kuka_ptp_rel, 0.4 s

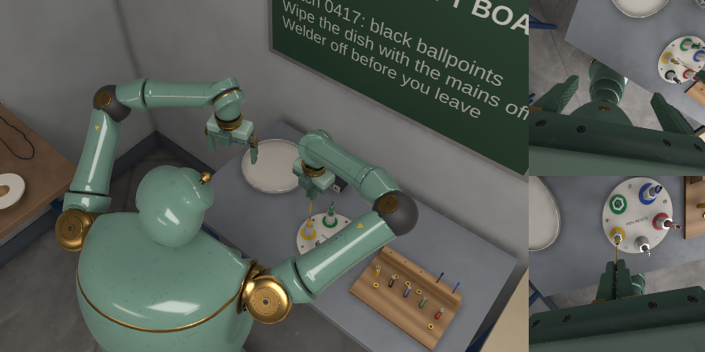R joints -41 136 53 113 140 -88 105, 440 -220 1077, 1 1 -100, -39 -92 -1, 4. L joints 129 11 -92 89 -98 117 -140, 412 -1 1201, 0 0 -100, 0 -100 0, 110. Torso joints 326. Base. Camera -318 -401 2166, 56 24 -79, 36 -93 -3

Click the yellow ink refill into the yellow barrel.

R: PTP_REL {A1 -1.70, A2 0.28, A3 -0.67, A4 -0.08, A5 -1.54, A6 1.53, A7 -0.50}
R: GRIP(0.0)
